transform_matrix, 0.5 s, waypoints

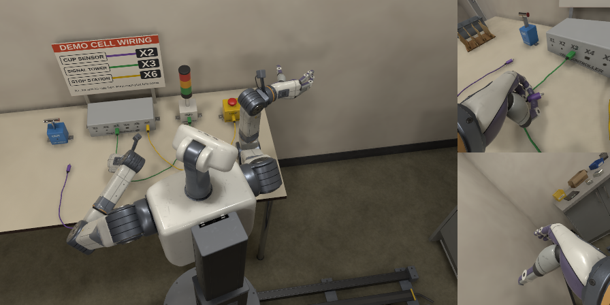R 377 -483 501, 76 -64 -14, -64 -77 4, 96, tips 15 -12 123, 21 106 124, 4 106 125, -13 107 122, -28 104 102. L 551 166 44, 29 -24 -93, -60 -80 2, 2, tips 18 -35 105, 18 -60 107, 7 -45 63, -10 -41 57, -22 -42 51. Base. Camera -609 195 1647, 53 -23 -81, -39 -92 1
right matrix: 0.131 -0.639 0.758 0.377 -0.063 -0.768 -0.637 -0.483 0.989 0.035 -0.141 0.501; gripper: 0.096; thumb: 0.015 -0.012 0.123; index: 0.021 0.106 0.124; middle: 0.004 0.106 0.125; ring: -0.013 0.107 0.122; little: -0.028 0.104 0.102
left matrix: 0.748 -0.597 0.290 0.551 -0.549 -0.802 -0.235 0.166 0.373 0.017 -0.928 0.044; gripper: 0.002; thumb: 0.018 -0.035 0.105; index: 0.018 -0.060 0.107; middle: 0.007 -0.045 0.063; ring: -0.010 -0.041 0.057; little: -0.022 -0.042 0.051
base: 0.000 0.000 0.000

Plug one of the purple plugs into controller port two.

left matrix: 0.865 -0.439 0.243 0.600 -0.329 -0.862 -0.386 0.180 0.379 0.254 -0.890 0.062; gripper: 0.000; thumb: 0.019 -0.043 0.102; index: 0.019 -0.053 0.104; middle: 0.007 -0.044 0.063; ring: -0.010 -0.042 0.056; little: -0.021 -0.042 0.051
